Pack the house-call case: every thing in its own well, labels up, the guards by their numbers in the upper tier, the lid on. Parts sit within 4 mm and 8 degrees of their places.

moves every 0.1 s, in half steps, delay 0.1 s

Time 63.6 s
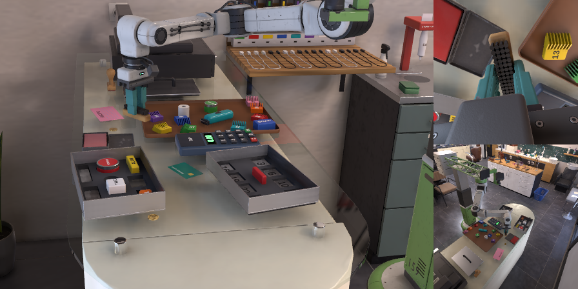C523 R445644648500600500566499575023e517586700

R452498358500534500500e427500391
R451498361501532502500e436498387
R451500361499532503500e439496376
R451498361498534501500e451496368
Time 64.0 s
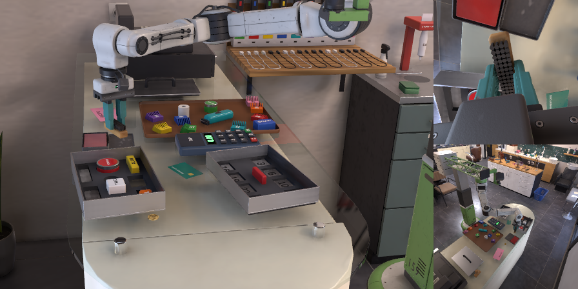C523 R434644618501600500582499557023e501586677

R451498359498534501500e458490355
R454500366501532502500e470486349
R464498399501524502500e485486378
R477500438499514503500
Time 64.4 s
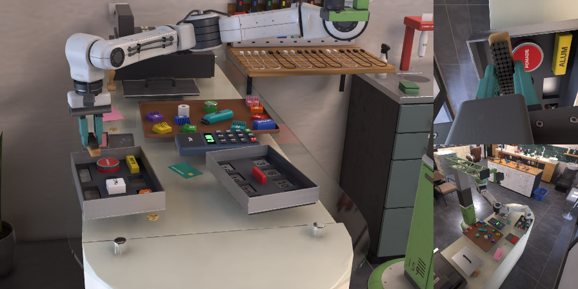C523 R425644589501600500593499536023e492584647

R486514473499506503500
R494528492
R498532501
R499528503
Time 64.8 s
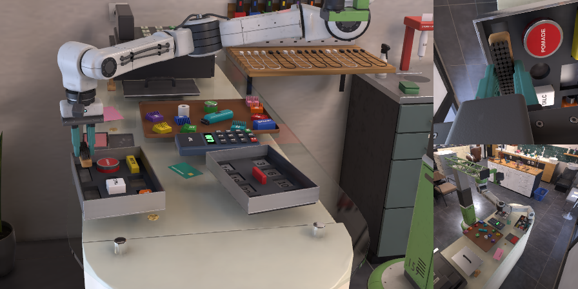C523 R422648584500600500595500531023e492585635

R501516502
hold
R501498502
hold
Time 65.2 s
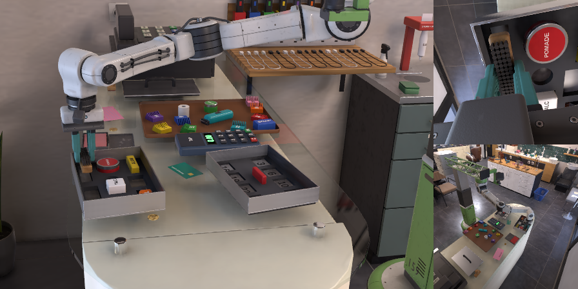C523 R422651584500600500595500532023e492587634

hold
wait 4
R503506501
R503514501
R500522500
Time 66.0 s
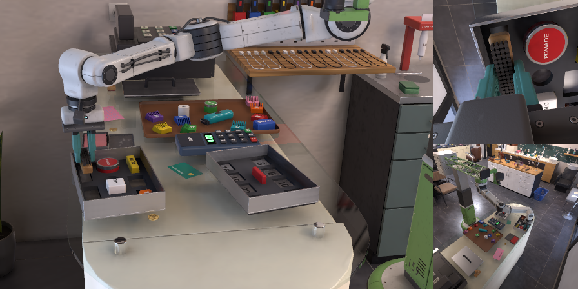C523 R423652584500600500595500532023e492587635

R497524499
R497524499
R500520500
R500516500
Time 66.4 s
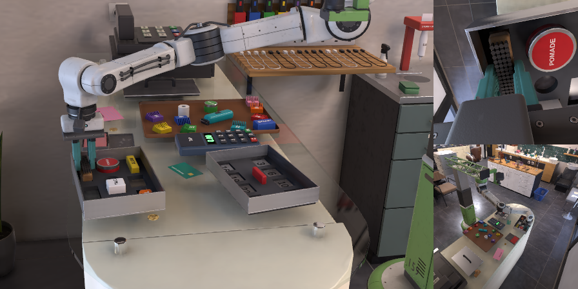C523 R422657584500600500595500532023e493590633

R500510500500500500510
R500504500500500500503
hold
hold
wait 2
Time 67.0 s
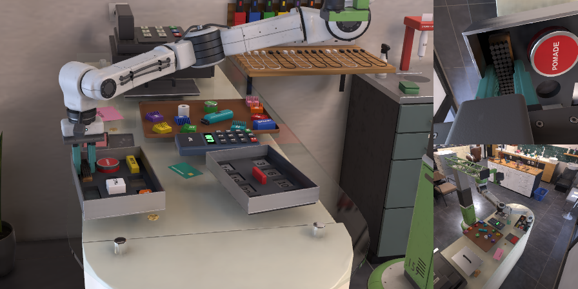C523 R422659584500600500595500532023e493591632

hold
hold
hold
R500500500
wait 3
R502482499
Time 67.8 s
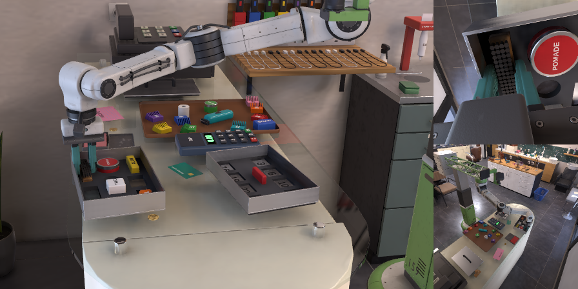C523 R422659584500600500595500532026e493591632

R502462499e496478513
R500446500e494470514
R501442506500502500523e494472519
R509462518e495484534
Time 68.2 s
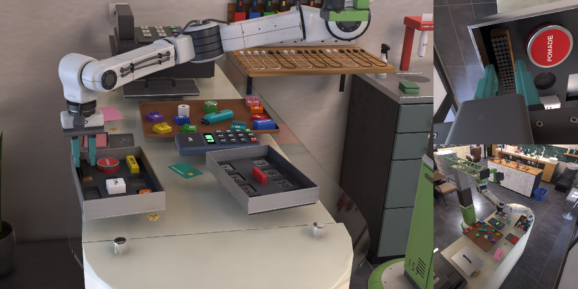C523 R422653584500600500595500532026e492587634

R518484540
R537500578
R551500609e524520640
R560498627499502498500e538518649
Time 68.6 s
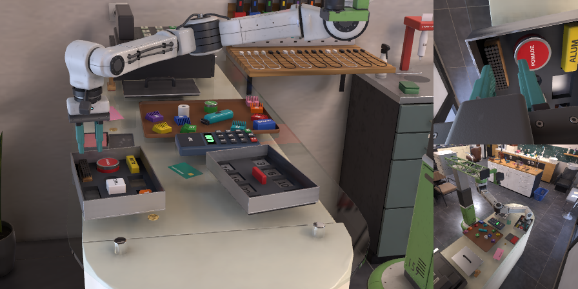C523 R426648592499600500595500531038e493587648

R561500628e549516639
R561502628502502499500e556516627
R561500628502502499500e565512619
R563500627e572510611
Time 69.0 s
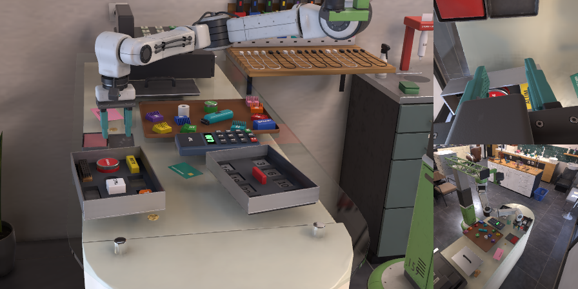C523 R439648619499600500595501530049e502590677

R561500628499502498500e577508602
R561500628e586506598
R561500628501502497500e587504586
R561500628501502497500e592500579
